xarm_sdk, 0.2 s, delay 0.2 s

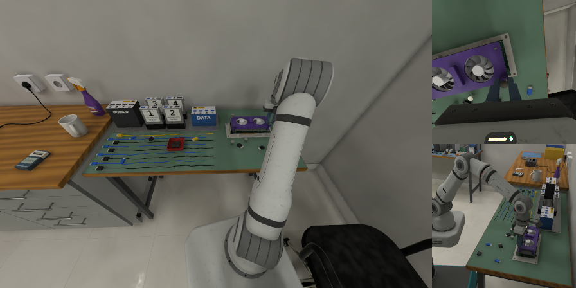R 559 -322 93, 0 0 -100, -37 -93 0, 18. Camera 1 131 590, 67 -17 -72, -24 -97 0
arm.set_servo_cartesian([559.1, -321.6, 93.0, -180.0, -0.1, -21.8])
arm.set_gripper_position(139)

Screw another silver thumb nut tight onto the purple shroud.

arm.set_servo_cartesian([559.6, -321.6, 92.4, -180.0, -0.1, 13.2])
arm.set_gripper_position(248)
